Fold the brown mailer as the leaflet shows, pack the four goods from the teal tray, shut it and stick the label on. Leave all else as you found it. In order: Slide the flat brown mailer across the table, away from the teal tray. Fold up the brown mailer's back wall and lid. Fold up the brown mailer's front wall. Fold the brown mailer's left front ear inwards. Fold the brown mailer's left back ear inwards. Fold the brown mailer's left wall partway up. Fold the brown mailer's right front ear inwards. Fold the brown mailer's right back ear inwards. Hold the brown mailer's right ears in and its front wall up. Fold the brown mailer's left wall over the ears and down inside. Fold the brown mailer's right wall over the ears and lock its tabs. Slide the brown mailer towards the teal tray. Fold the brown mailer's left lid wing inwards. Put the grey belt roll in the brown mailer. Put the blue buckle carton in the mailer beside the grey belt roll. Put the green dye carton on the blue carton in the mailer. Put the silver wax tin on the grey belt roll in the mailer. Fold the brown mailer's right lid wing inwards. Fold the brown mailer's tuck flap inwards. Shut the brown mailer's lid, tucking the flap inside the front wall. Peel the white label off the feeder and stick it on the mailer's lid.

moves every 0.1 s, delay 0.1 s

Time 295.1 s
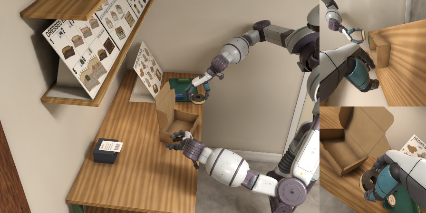C535 R565794694500600500400500498074t522512653i530606655m506607654e673720777 L519796593428550548447504415039t522472653i529412654m506412654e639780493

R501498447499493499500
R491499449499493499500e463520481
R483500450500493500500e458520478
R477501455500493500500e458519475
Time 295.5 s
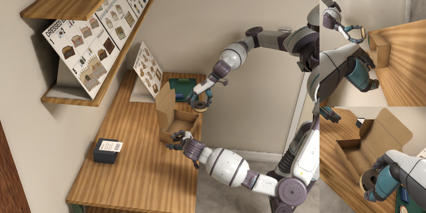C535 R564793673500600500401500488074t522512653i530606655m506607654e661729771 L519796593428550548447504415039t522472653i529412654m506412654e639780493

R473503460500494500500e461518475
R470502470499496500500
R468503481500497500500
R466504494500498500500 L500501500
